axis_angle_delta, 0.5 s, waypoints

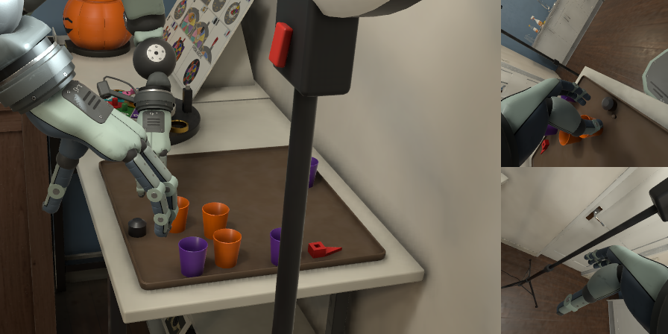R 425 -367 356, 0 0 -100, 100 0 0, 81, tips 13 -10 103, 18 89 104, 3 90 105, -11 90 102. L 342 192 86, 0 0 -100, -20 98 0, 38, tips 13 -14 105, 20 -64 105, 5 -65 105, -8 -34 56. Base. Camera 583 -974 707, -6 90 -44, 99 9 6

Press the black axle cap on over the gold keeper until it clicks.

left position: -0.8 -2.5 -3.6; rotation: 0.00 0.03 -1.00 5.2; gripper: 3.8; thumb: 0.0 0.0 0.0; index: 0.0 -0.1 0.0; middle: 0.0 0.0 0.0; ring: 0.0 0.0 0.0
base: 0.0 0.0 0.0
